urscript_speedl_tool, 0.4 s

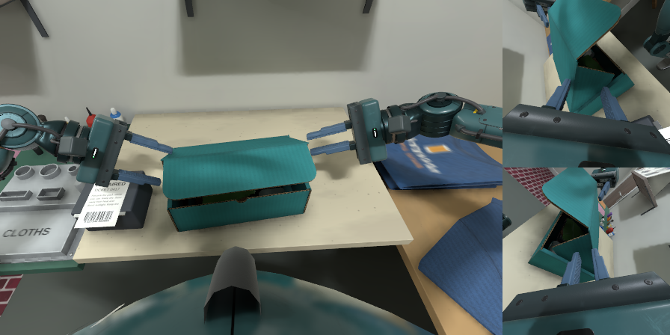R 127 332 364, -92 39 7, -30 -81 50, 22. L -176 345 317, 81 57 17, -39 72 -57, 57. Base. Head -3 48. Camera 495, 0 74 67, 100 0 0

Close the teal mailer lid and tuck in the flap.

speedl(in_tool([0.090, 0.044, -0.048, 0.04, -0.38, -0.01]), a=5) # right
rq_move(235) # right
speedl(in_tool([-0.030, -0.006, -0.001, -0.42, -0.01, 0.15]), a=5) # left
rq_move(125) # left
set_base([0.000, 0.000, 0.000])
set_head([0.00, 0.00])
